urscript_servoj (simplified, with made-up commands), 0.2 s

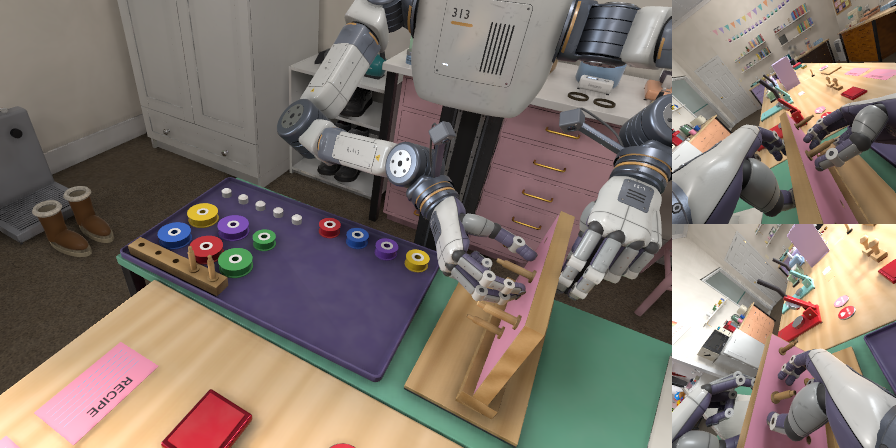R joints 49 12 -62 92 24 -34 122, 597 178 155, 6 99 -16, 96 -10 -26, 47, tips 15 16 124, 24 78 126, 6 77 125, -10 40 64, -22 40 57. L joints 110 63 -119 119 40 -43 81, 587 237 163, 28 -16 -95, -96 4 -29, 47, tips 15 -16 124, 24 -78 126, 7 -77 125, -10 -40 66, -21 -39 59. Torso joints 645. Base. Camera 1086 122 535, -73 -31 -60, -43 90 6
right: servoj([0.8545, 0.2157, -1.0839, 1.5973, 0.4197, -0.5858, 2.1325])
right: rq_move(131)
right: set_thumb([0.015, 0.016, 0.124])
right: set_index([0.024, 0.078, 0.126])
right: set_middle([0.006, 0.077, 0.125])
right: set_ring([-0.010, 0.040, 0.064])
right: set_little([-0.022, 0.040, 0.057])
left: servoj([1.9169, 1.1074, -2.0837, 2.0730, 0.6944, -0.7566, 1.4136])
left: rq_move(131)
left: set_thumb([0.015, -0.016, 0.124])
left: set_index([0.024, -0.078, 0.126])
left: set_middle([0.007, -0.077, 0.125])
left: set_ring([-0.010, -0.040, 0.066])
left: set_little([-0.021, -0.039, 0.059])
set_torso([0.645])
set_base([0.000, 0.000, 0.0000])

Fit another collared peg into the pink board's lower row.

right: rq_move(135)
right: set_thumb([0.015, 0.017, 0.124])
right: set_index([0.024, 0.077, 0.125])
right: set_ring([-0.010, 0.040, 0.065])
right: set_little([-0.022, 0.040, 0.058])
left: rq_move(133)
left: set_thumb([0.015, -0.015, 0.125])
left: set_index([0.024, -0.077, 0.125])
set_base([0.000, 0.000, -0.0003])
